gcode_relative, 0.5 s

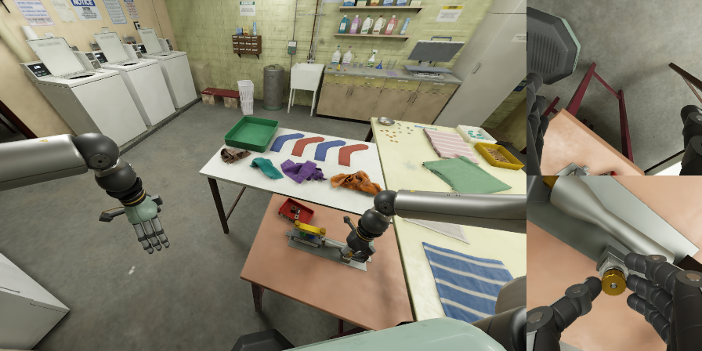R 382 -412 937, 0 0 -100, 19 -98 0, 22, tips 0 -21 145, 23 19 147, 0 19 146, -23 19 147. L 497 283 1133, 1 0 -100, 97 26 1, 126, tips 0 76 145, 23 -74 147, 0 -74 147, -23 -74 147. Base. Camera 137 -14 1655, 72 -12 -69, -16 -99 0

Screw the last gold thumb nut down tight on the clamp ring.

T1 G91 G1 X-0.4 Y0.1 Z-0.1 A0.1 B0.1 C-2.0 S3.8
T1 M100 (thumb) 0.0 7.3 -2.9
T1 M100 (index) 0.0 -5.1 -1.8
T1 M100 (middle) 0.0 -5.2 -1.1
T1 M100 (ring) 0.0 -6.0 -1.6
